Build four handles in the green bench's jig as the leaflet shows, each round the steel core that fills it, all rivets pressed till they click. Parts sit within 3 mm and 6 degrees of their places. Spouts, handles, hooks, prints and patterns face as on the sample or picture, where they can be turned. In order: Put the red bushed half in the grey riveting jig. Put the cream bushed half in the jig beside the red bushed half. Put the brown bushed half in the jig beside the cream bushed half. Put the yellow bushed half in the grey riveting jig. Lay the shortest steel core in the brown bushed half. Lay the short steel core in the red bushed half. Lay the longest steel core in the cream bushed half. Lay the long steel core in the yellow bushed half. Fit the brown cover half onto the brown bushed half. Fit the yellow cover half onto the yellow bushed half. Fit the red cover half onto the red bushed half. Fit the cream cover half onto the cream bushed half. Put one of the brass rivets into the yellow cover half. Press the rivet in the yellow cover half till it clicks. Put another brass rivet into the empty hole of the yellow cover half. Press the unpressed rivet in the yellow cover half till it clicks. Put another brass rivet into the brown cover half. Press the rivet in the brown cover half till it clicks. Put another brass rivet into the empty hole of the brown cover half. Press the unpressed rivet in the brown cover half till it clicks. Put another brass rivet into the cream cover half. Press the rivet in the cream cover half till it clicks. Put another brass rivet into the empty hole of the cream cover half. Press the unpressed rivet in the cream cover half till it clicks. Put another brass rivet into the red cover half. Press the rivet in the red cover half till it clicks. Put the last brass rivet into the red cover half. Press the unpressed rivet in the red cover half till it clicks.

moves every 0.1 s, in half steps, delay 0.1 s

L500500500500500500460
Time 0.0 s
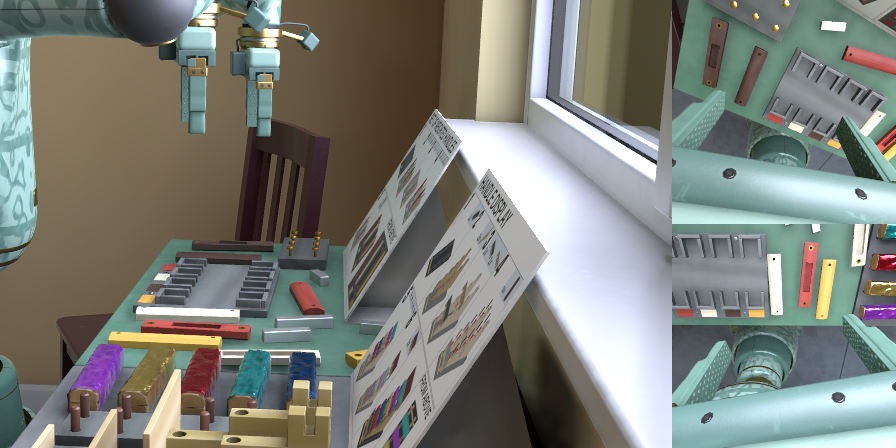C512 R453545622500600499521499402110e450502551 L470554696500600499521499402110e426506754

R499502499501504501500 L497504506500500500460
R496506499504510507500 L493510515500502500460
R493510496506518514500 L486524534500504500469
R492514494508526520500 L478540555500506500500
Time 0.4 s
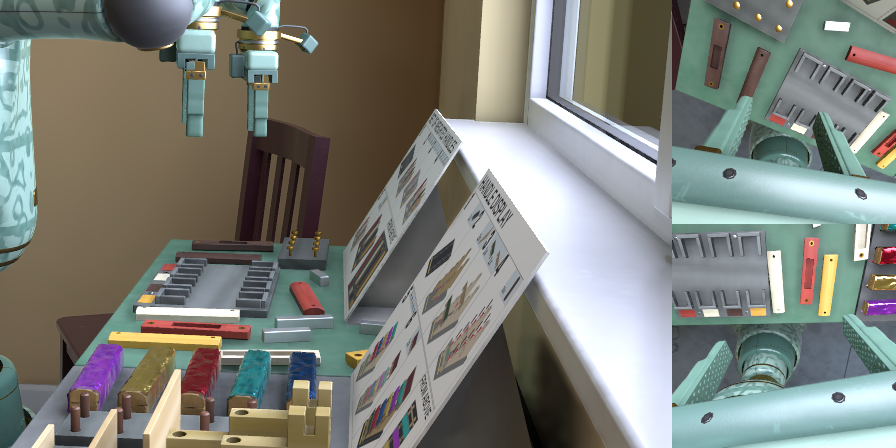C512 R452546622496600501516502401110e449503550 L469556698500600499520499402046e425507755

R490518496511536526500 L472554572500506500500
R487522496515546533500 L468560579500506500500
R489522497517554537500 L467562583500508500500
R492520497517558540500 L467562583501510501500
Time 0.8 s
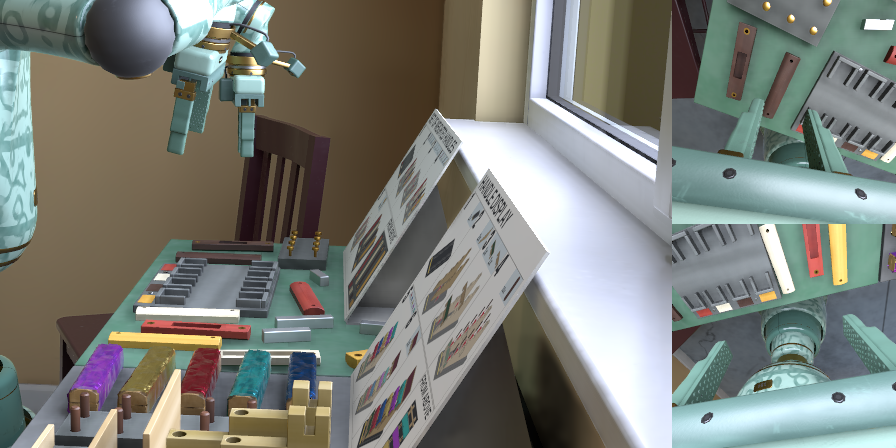C512 R450551621478596514485511402110e445511545 L464568714500600499515499401040e416514766

R494516500515560538500 L467564586501508501500
R496514501515560538500 L467566583501508499500e432540539
R499512504514560540500 L470568575501508499500
R501510504514560540500 L475568563501506501500
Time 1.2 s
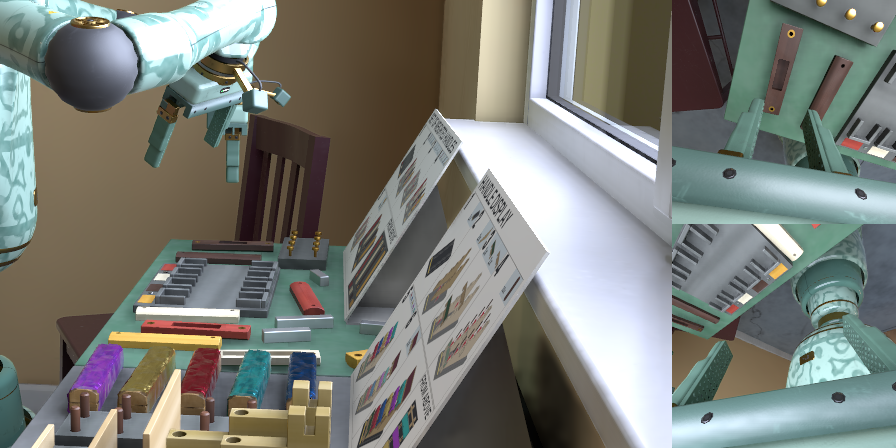C512 R449554621463585538441511420110e437519538 L457582732500600500508500400040e402523776

R506510506512560541500 L484558544
R508512506511562543500 L491542523500502500500
R508512506511562543500 L497524508
R510514504511562543500
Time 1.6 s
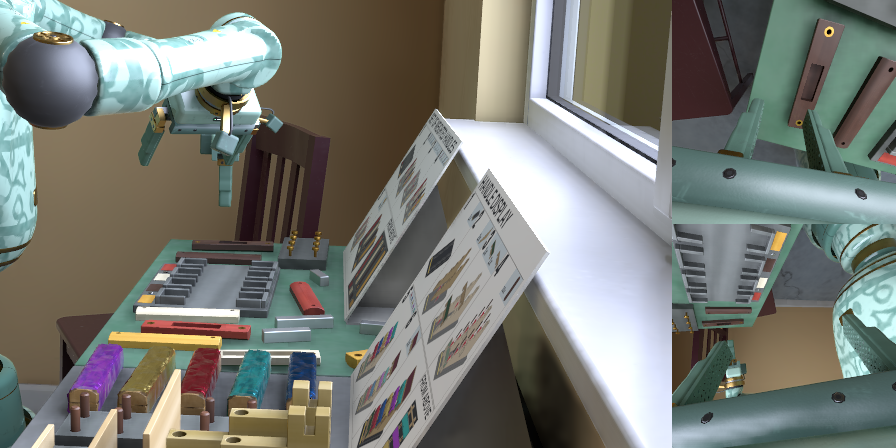C512 R451557622463569562411493455110e428522532 L454593740500600500506500400040e394528779

R511514506508560543500
R511516506508556543500 L499498499
R511516506507556544500
R513518504508558545500
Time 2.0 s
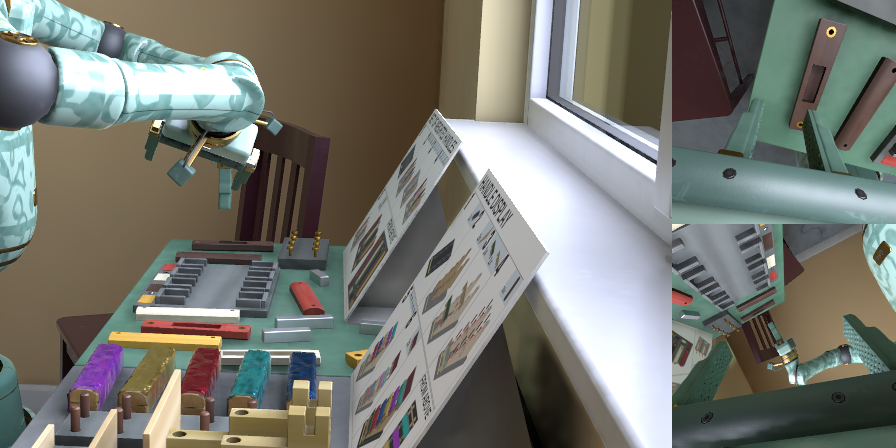C512 R453560624475554580407464494110e420522526 L454594740500600500506500400040e394528779

R517518503507558547500
R518518502507556547500
R518518502508556545500
R520518500508556545500
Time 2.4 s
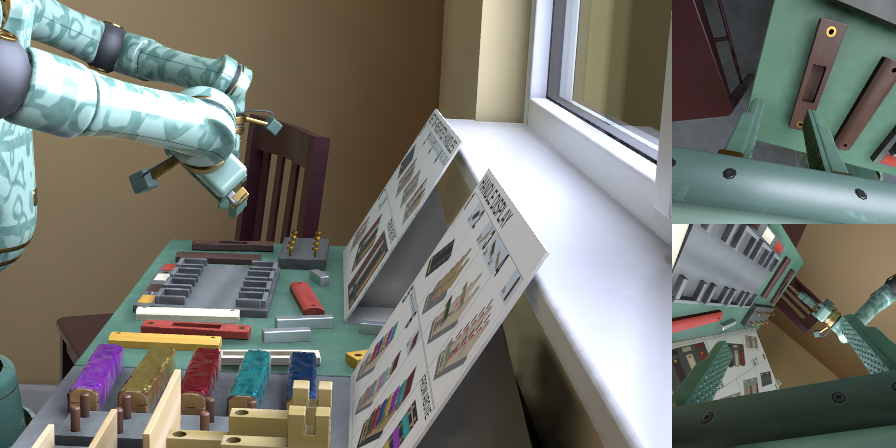C512 R456564624494544590430434528110e414521523 L454594740500600500506500400040e394528779

R524518499508554545500
R527518499509554547500
R528520497509554547500
R531520495509554547500
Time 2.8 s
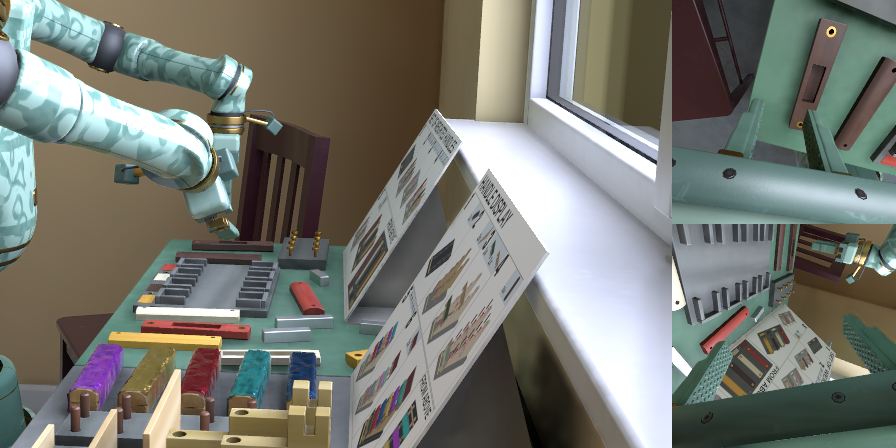C512 R462568624517540590472415543110e411519522 L454594740500600500506500400040e394528779

R527514493508542537500
R516506496505524520500
R506502497501512510500
R504502499501508507500
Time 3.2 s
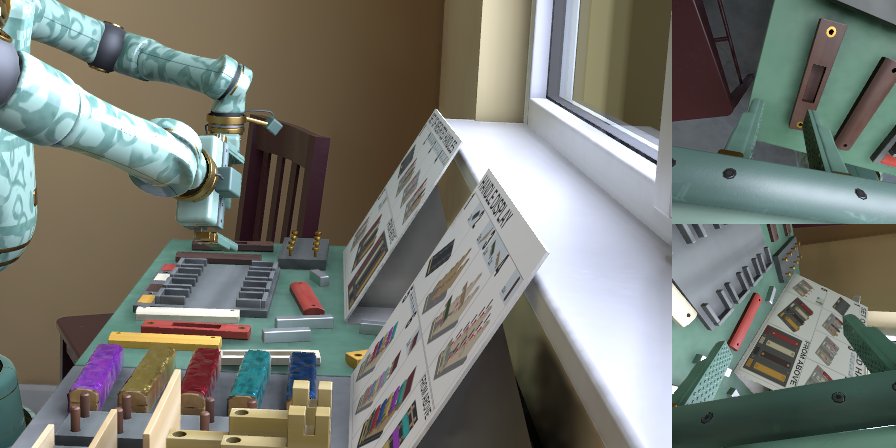C512 R466571623530541586503410542110e411519522 L454594740500600500506500400040e394528779

R504502499501508507500
R504502499501508507500
R504502499500506506500
R503504497500506506500
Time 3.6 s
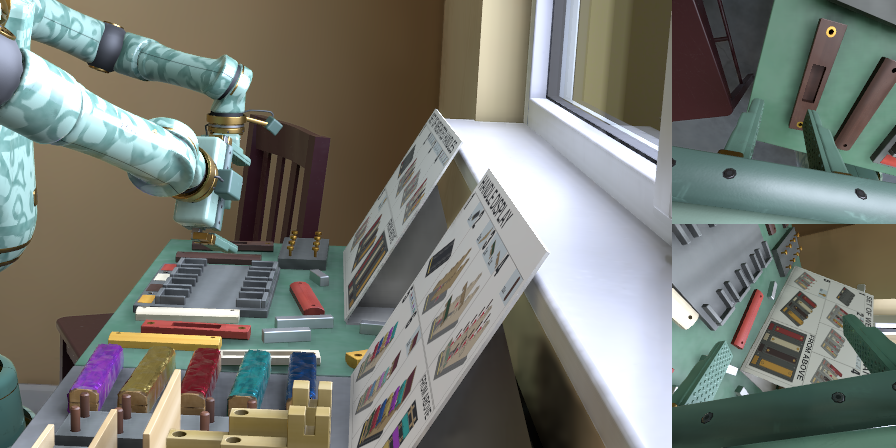C512 R467571623533542584510409541110e412518522 L454594740500600500506500400040e394528779

R504502499500508506500
R504502499501508507500
R504502499503508506500
R503504497503508506500
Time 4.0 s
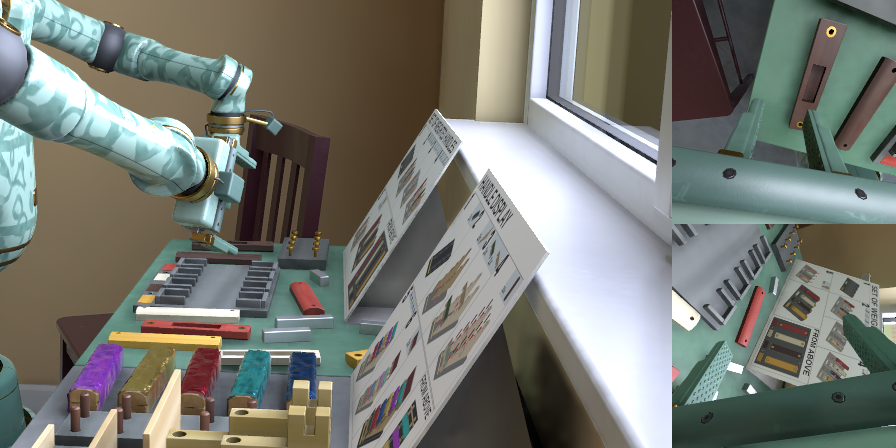C512 R468572623536543583517410540110e413517522 L454594740500600500506500400040e394528779

R503502500503506506500e513488504
R503500506501506507500e524476504
R504500501500508506500e525472509
R509504494501512510500e525468509
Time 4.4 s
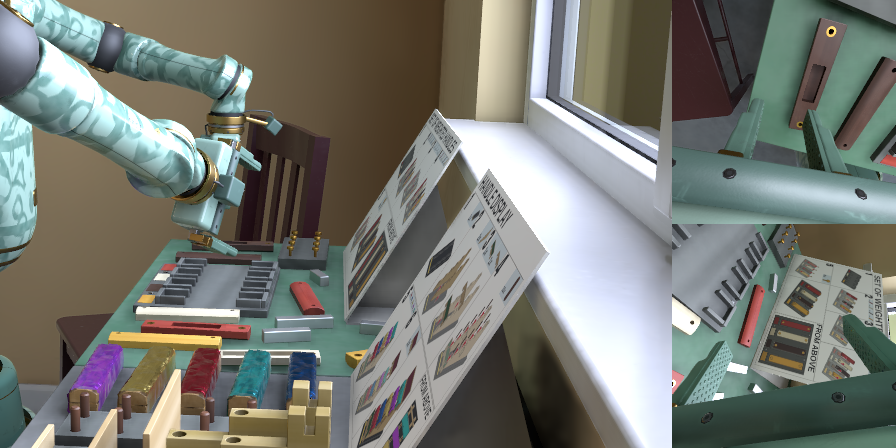C512 R469573623538543582523410537110e416515523 L454594740500600500506500400040e394528779

R514510492504522518500e532466513
R521512490505530526500
R526516489505536531500
R527520488508544537500e525492514
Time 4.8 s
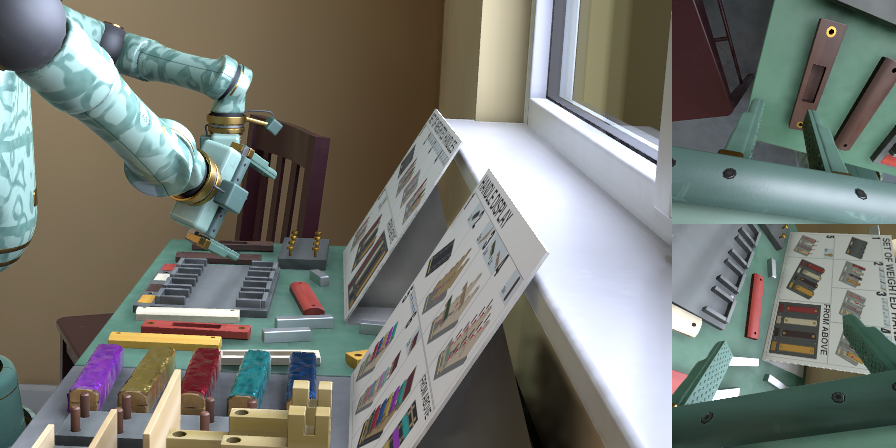C512 R473574622545547576542414528110e422508525 L454594740500600500506500400040e394529779

R528524486509550541500e521504513
R527526485509554544500e521506513
R524524485509556547460e522510517
R519524485509558547460e520514514
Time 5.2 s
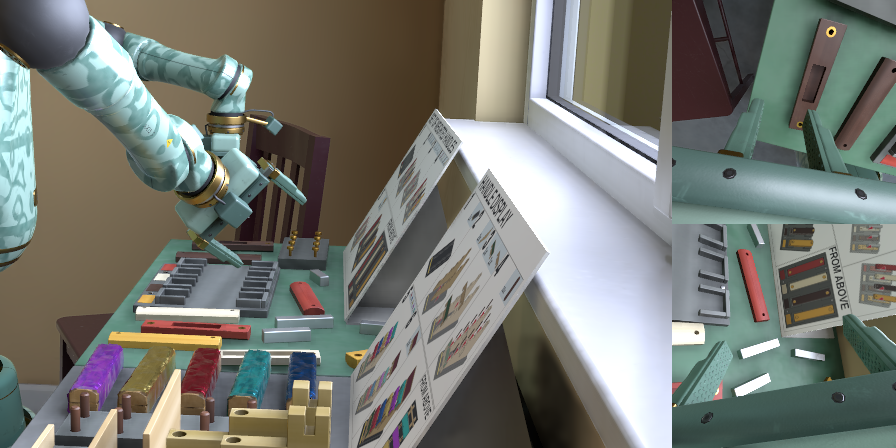C512 R479579619555557560571430501109e427508528 L454594740500600500506500400040e394528779

R513524485508558545460e521516516
R506522486507558544469
R499520487505558542500
R493514487502558540500
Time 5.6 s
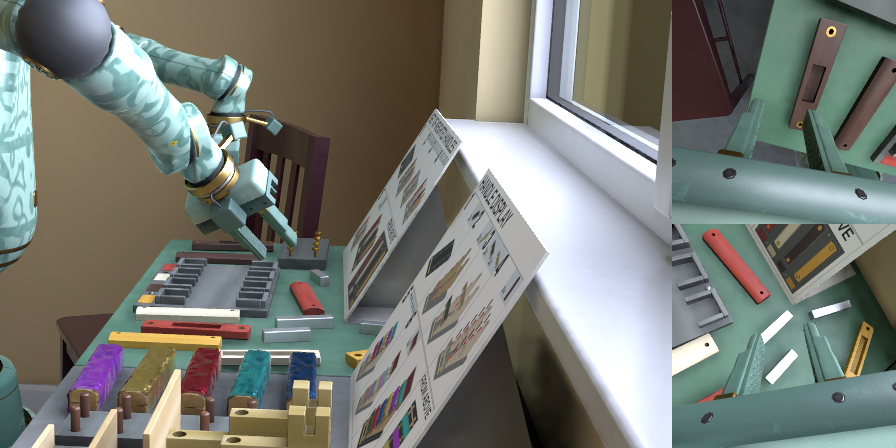C512 R482584615555573540583457464039e432510532 L454594740500600500506500400040e394529779

R486512486500558540500
R476510487500558540500
R469506488498558538500
R461504488500558537500e529480530
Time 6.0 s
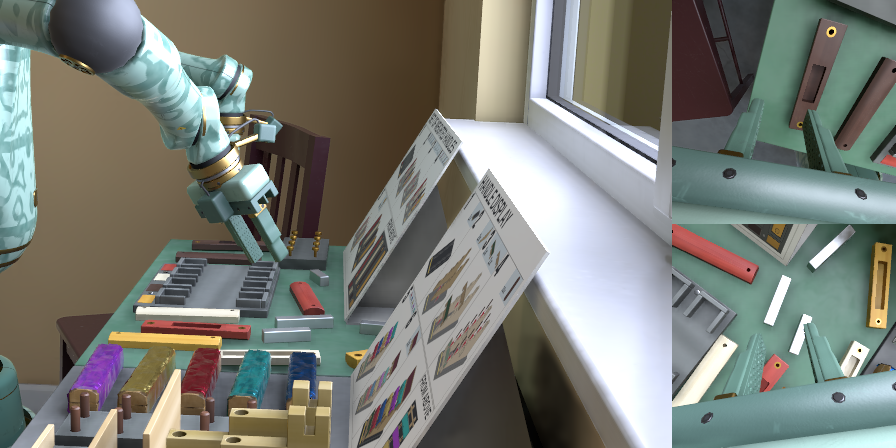C512 R478587612545588518569480430039e438509537 L454594740500600500506500400040e394529779

R453504487500558537500
R445504487500558537500
R442504490501558535500
R441504491504556533500
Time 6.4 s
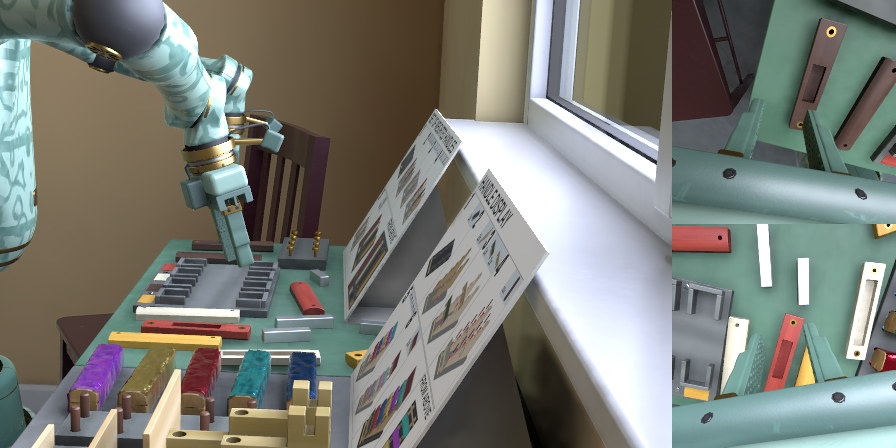C512 R468588610524597503536494407039e443506542 L454594740500600500506500400040e394529779

R443504494504552530500
R451504495503544525500
R462502498503534520500
R475500497501522513500
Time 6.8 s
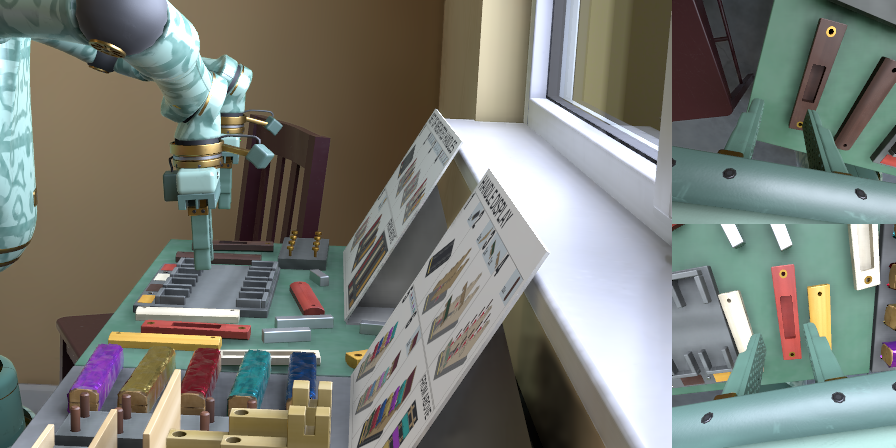C512 R457589609505600500502500400039e444505543 L454594740500600500506500400040e394529779

R483500497500514508500
hold
hold
R499508501
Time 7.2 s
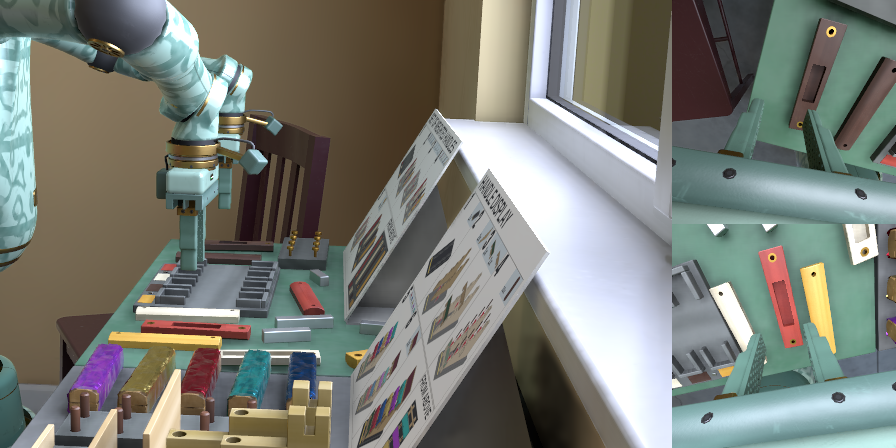C512 R454589608500600500493500400039e444505543 L454594740500600500506500400040e394529779

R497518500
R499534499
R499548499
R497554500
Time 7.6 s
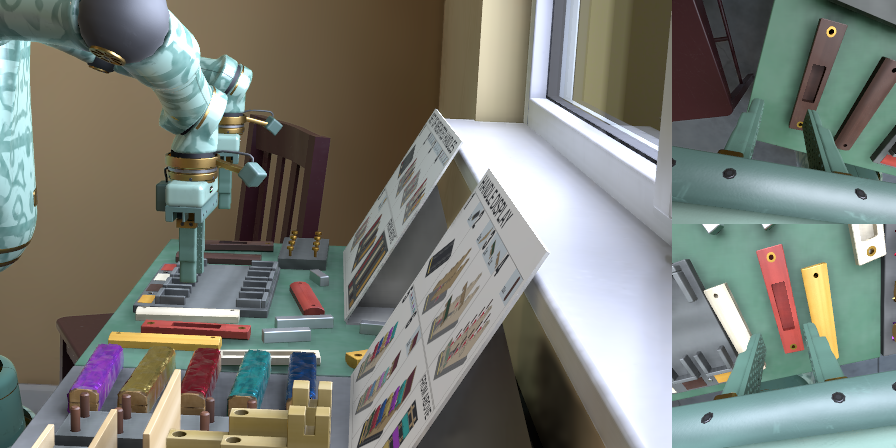C512 R454594608500600500493500400039e444507544 L454594740500600500506500400040e394529779

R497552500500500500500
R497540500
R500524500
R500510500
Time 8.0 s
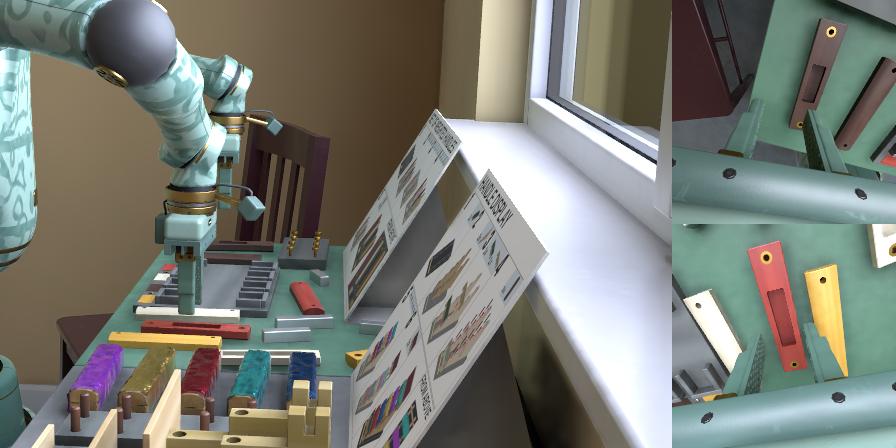C512 R454604608500600500493500400039e446513546 L454594740500600500506500400040e394529779

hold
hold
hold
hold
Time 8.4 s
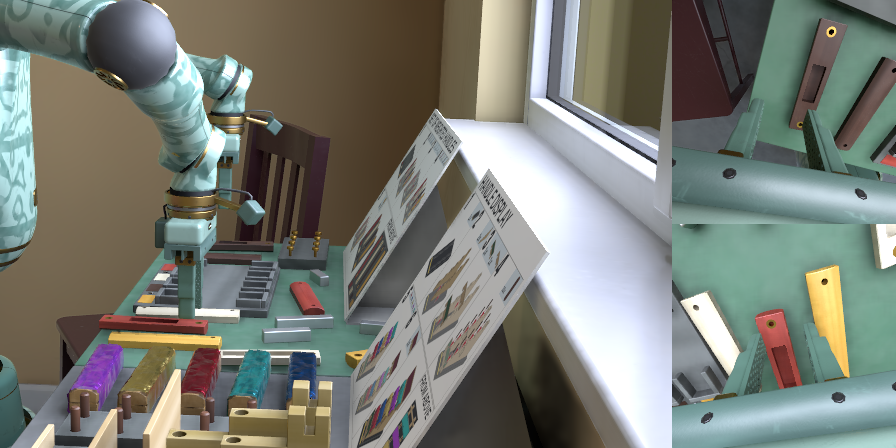C512 R454605608500600500493500400039e446514546 L454594740500600500506500400040e394529779

R487498504
R472500508
R450500512499498501500e507502510
R436498515e510504513
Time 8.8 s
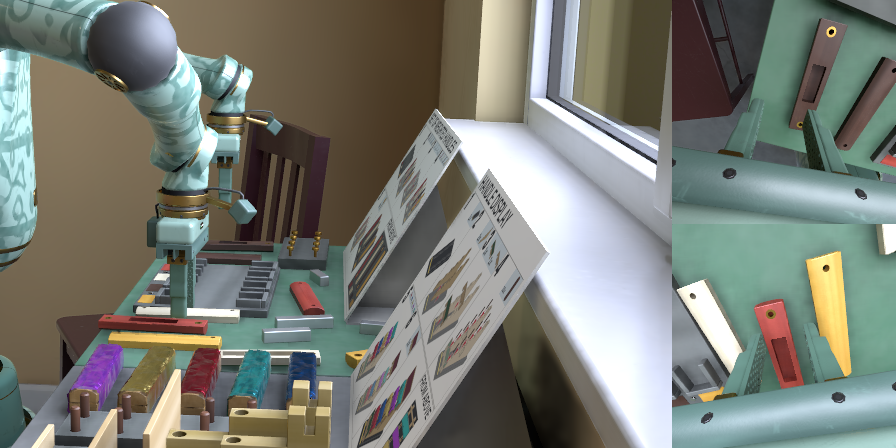C512 R450605609500600500493500400039e446514546 L454594740500600500506500400040e394529779

R445498515
R460500511
R480500505
hold
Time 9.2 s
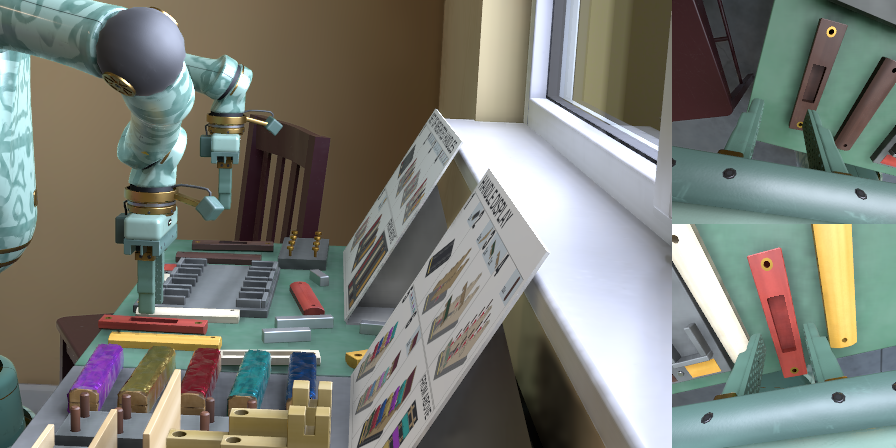C512 R440605612499600499494499400039e448516549 L454594740500600500506500400040e394529779

hold
hold
R499506499
R496514499501500499500
R496524499
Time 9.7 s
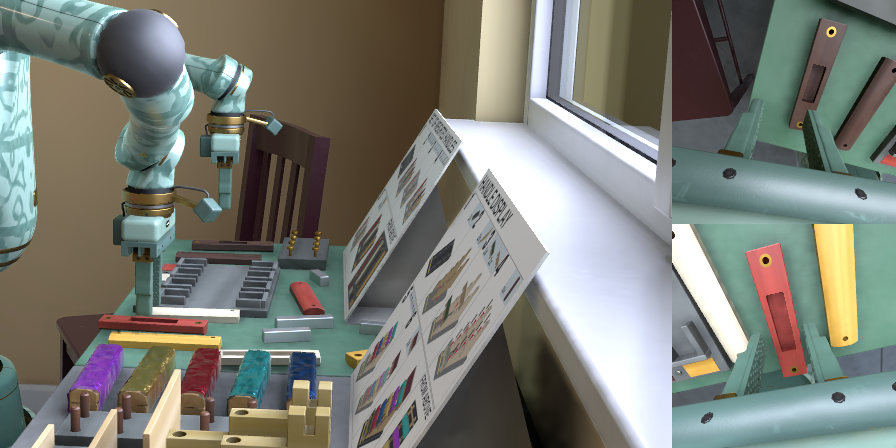C512 R439606612499600499494499400039e448516549 L454594740500600500506500400040e394529779

R499528499
R500526500
R499518501
R499510501
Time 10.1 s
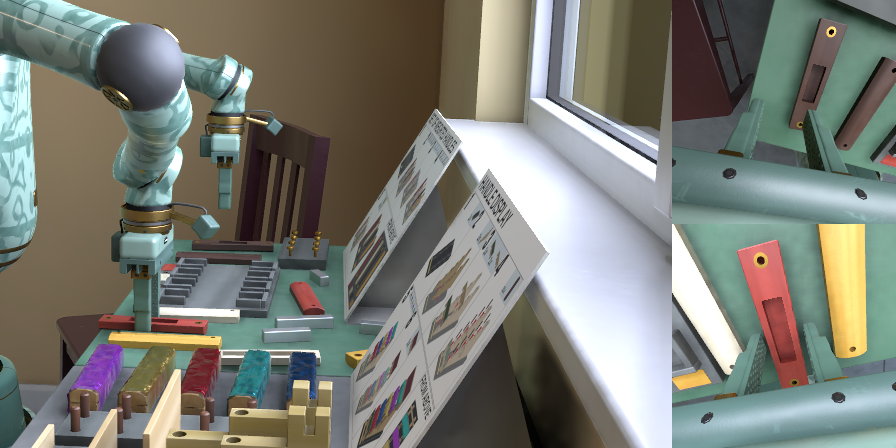C512 R439611612500600500494500400039e447520550 L454594740500600500506500400040e394529779

hold
hold
R499498499500500500461
hold
hold
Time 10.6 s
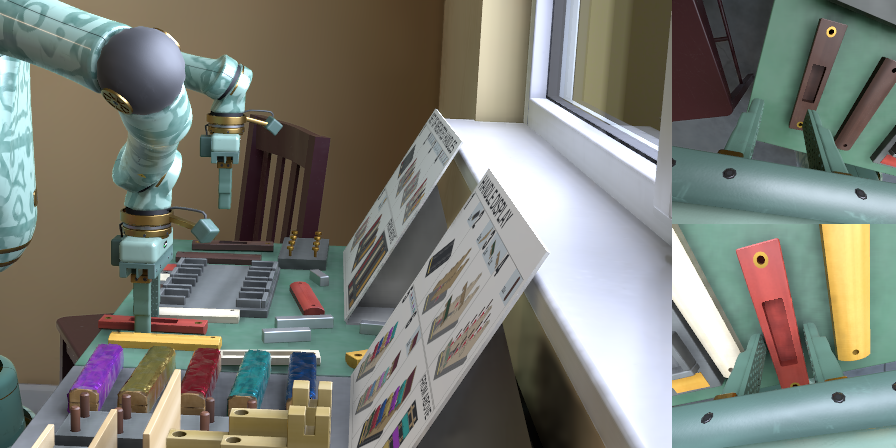C512 R439612612500600500494500400039e447521550 L454594740500600500506500400040e394529779

R500500500
R500498500
R500488500
R500474503
R504460521
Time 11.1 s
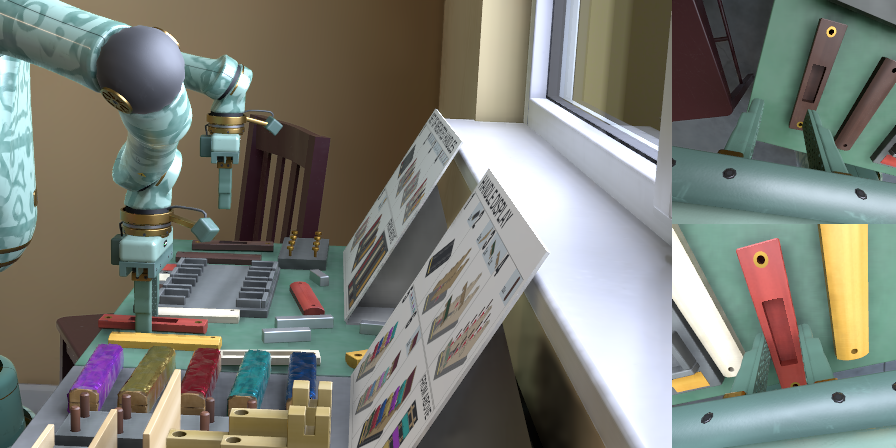C512 R439611612500600500494500400029e447520550 L454594740500600500506500400040e394529779

R509454544
R516462574
R523478595500498500500
R524490605
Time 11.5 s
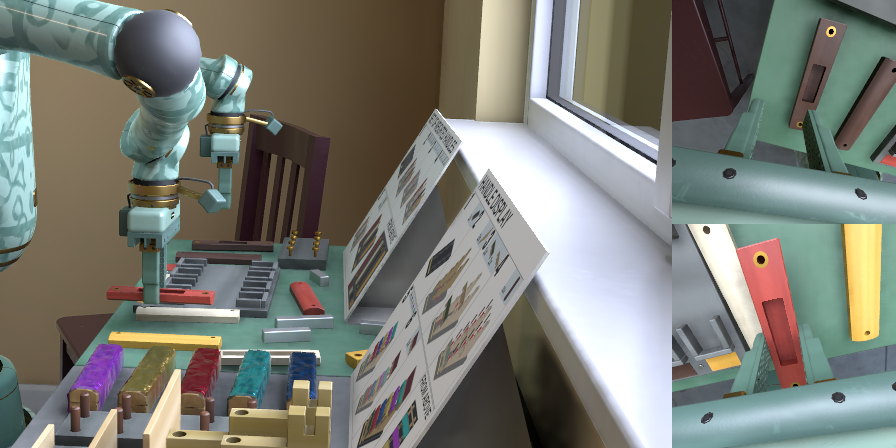C512 R441603621500600500494500400029e453516557 L454594740500600500506500400040e394529779

R526494606
R524498605503498500500
R524498605
R523498606503498500500
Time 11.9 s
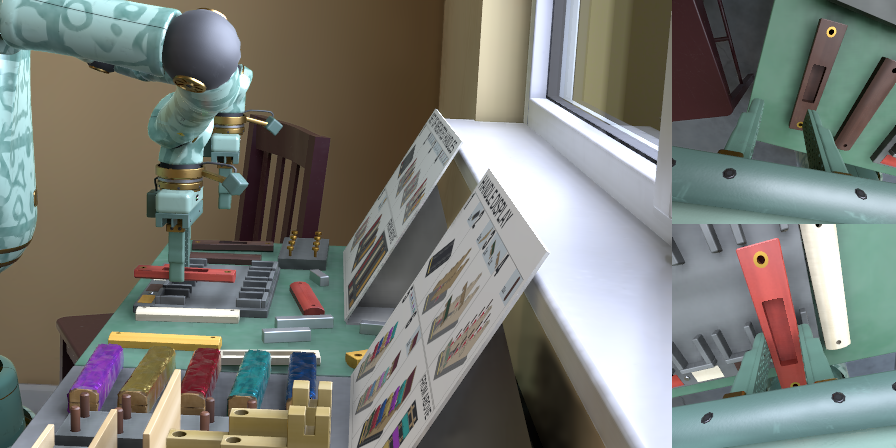C512 R447602643500600499495499400029e461517579 L454594740500600500506500400040e394529779

R524498608500498500500
R526500606500498500500
R526500604501498499500
R523502595
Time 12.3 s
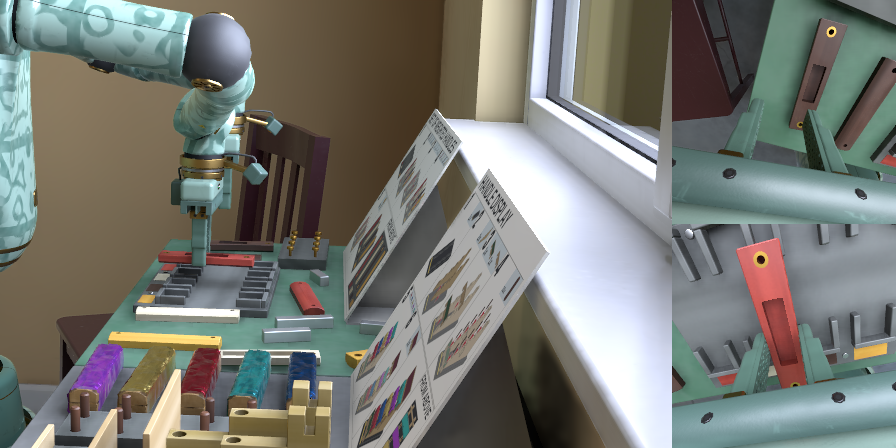C512 R452602666499600499496499400029e461518601 L454594740500600500506500400040e394529779

R520504584501498499500
R515508558
R511510534
R507508513
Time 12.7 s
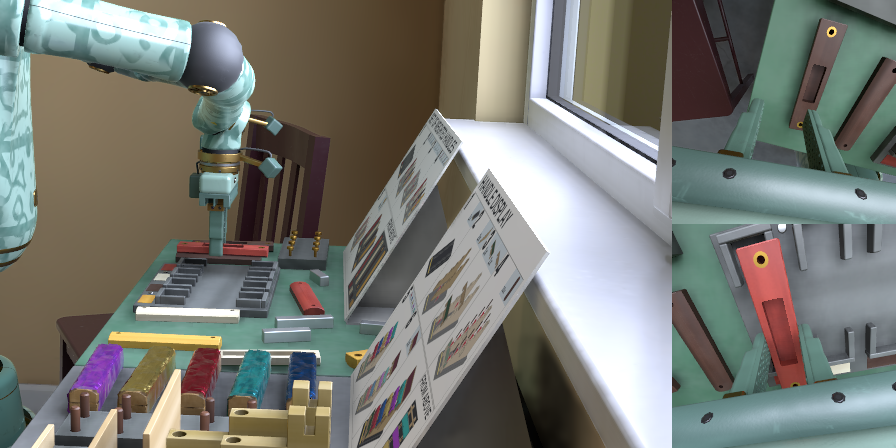C512 R456603684499600499498499400029e458521617 L454594740500600500506500400040e394529779

hold
hold
hold
hold
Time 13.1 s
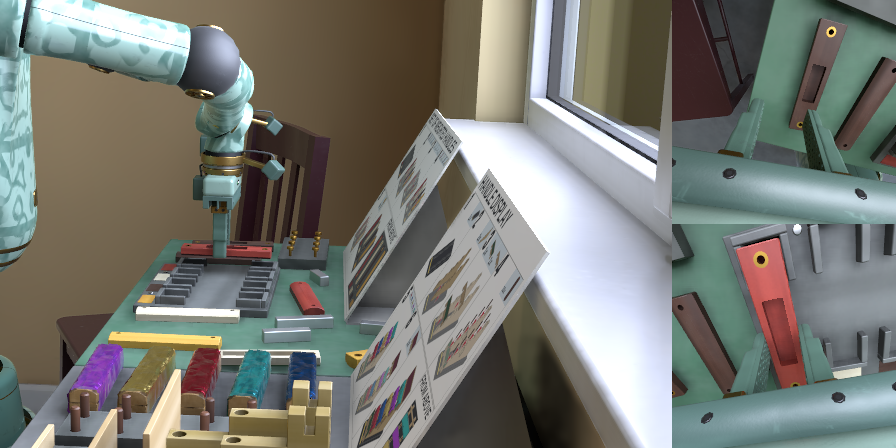C512 R457604686500600500498500400029e457523618 L454594740500600500506500400040e394529779

hold
R500502500
R503508500
R503512500
R503514500
R500516500
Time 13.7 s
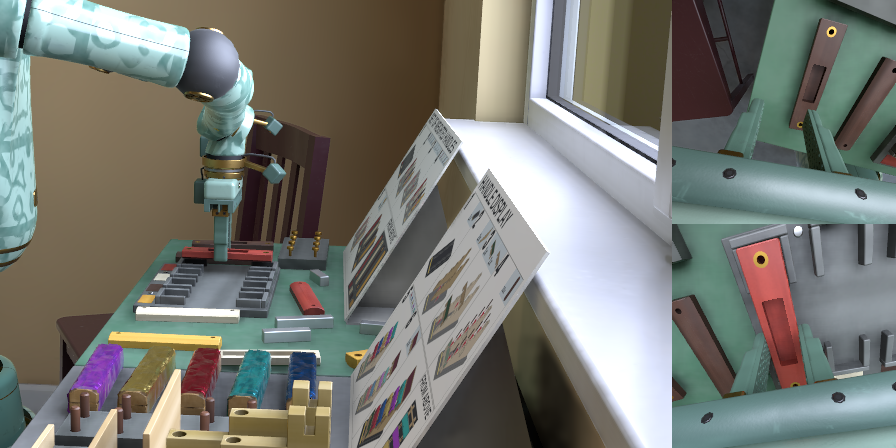C512 R458606686500600499498499400029e457524619 L454594740500600500506500400040e394529779

R499516499
R499512499
R500508500
R500504500
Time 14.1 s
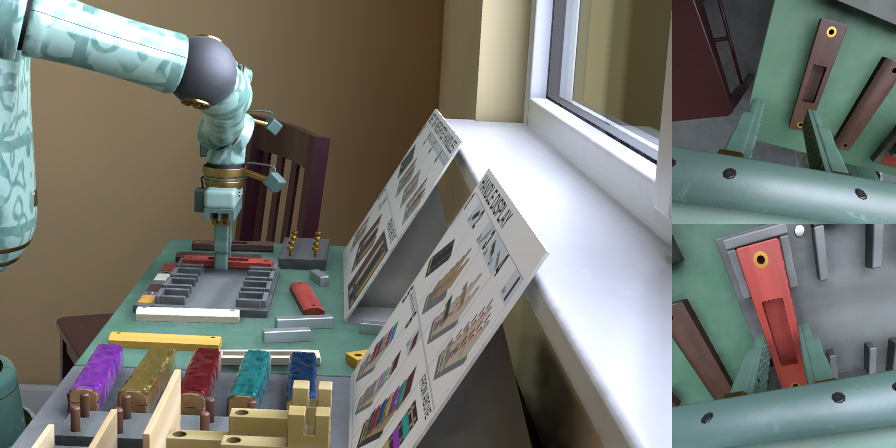C512 R458609686500600500498500400029e456526619 L454594740500600500506500400040e394529779

hold
R499502499500498500500
hold
R499502499500500500500
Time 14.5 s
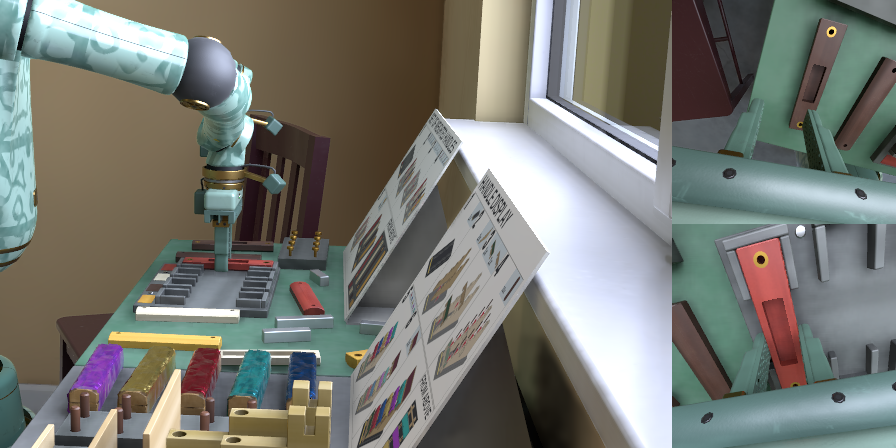C512 R458609686501600499498499400029e456526619 L454594740500600500506500400040e394529779

hold
R500502500500500500510
hold
hold
hold
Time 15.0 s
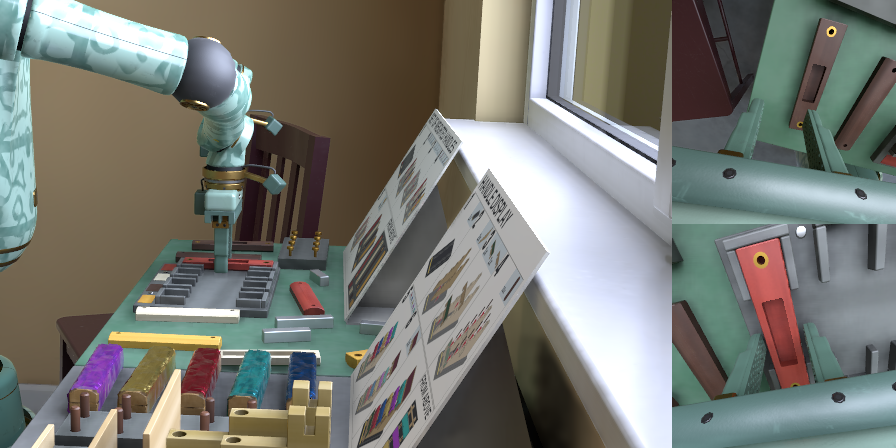C512 R458610686500600499498499400039e456527619 L454594740500600500506500400040e394529779

R497496500
R499484499
R500472497 L499500499
R500464494 L503504489
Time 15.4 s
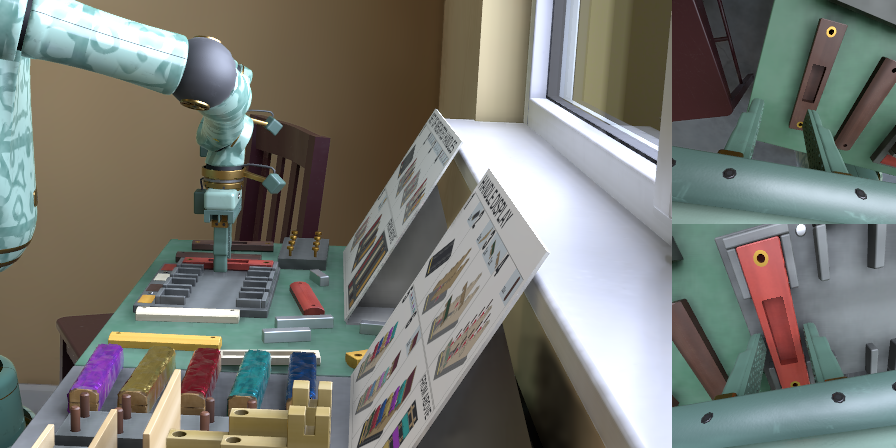C512 R458609686501600499498499400039e456526619 L454594740500600500506500400040e394529779

R502464484 L507512476
R509472458500498500500 L510526468501500499500
R513484428 L513538465
R517494405500498500500 L507538473
